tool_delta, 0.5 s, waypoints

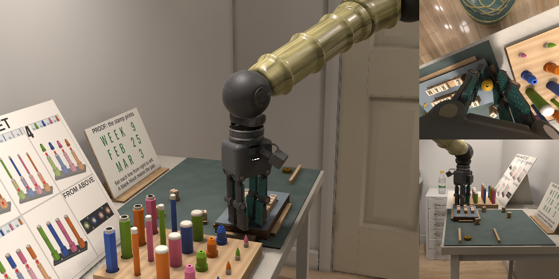R 61 407 906, 0 100 0, -86 0 -51, 29. Camera 1236, -1 27 96, 100 3 0

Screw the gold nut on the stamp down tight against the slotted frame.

R497490500500500423494
